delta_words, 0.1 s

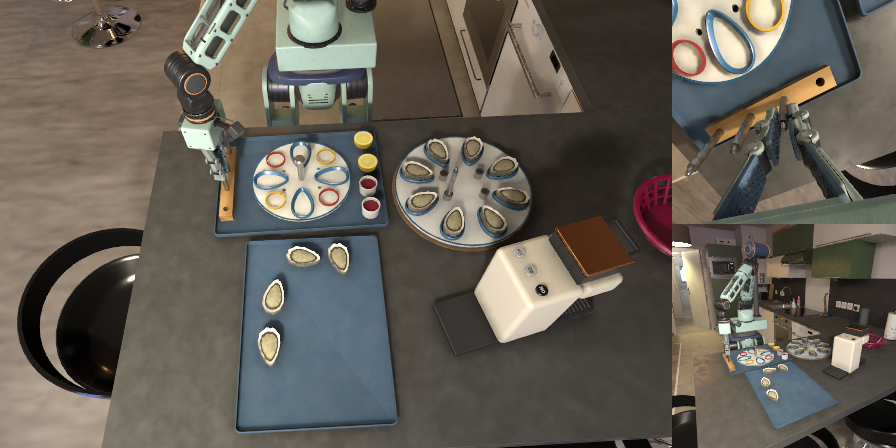R -283 871 709, 0 100 0, -15 0 -99, 11. Base. Camera 973, -1 84 54, 100 1 0

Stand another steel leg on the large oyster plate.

R up 6 close 11 B500500500
